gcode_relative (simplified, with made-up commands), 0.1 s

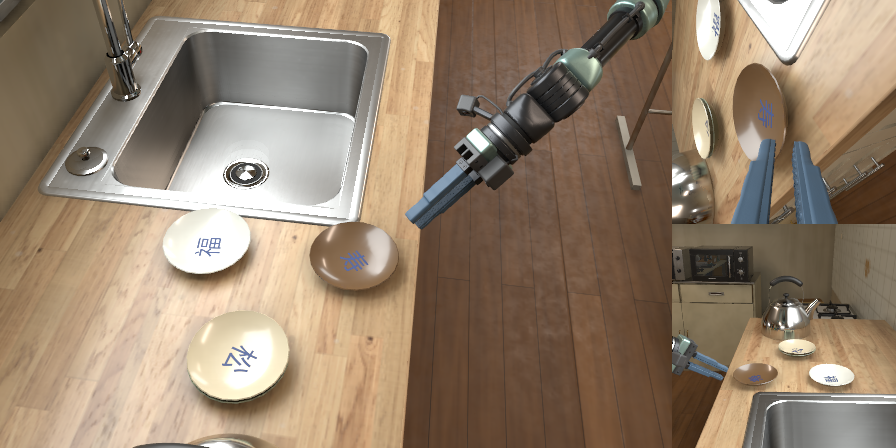R 293 172 51, 78 -15 -61, -60 12 -79, 13. Camera 749 597 704, -40 -54 -74, -80 59 0

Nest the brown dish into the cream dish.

G91 G1 X5.6 Y-1.0 Z-5.0
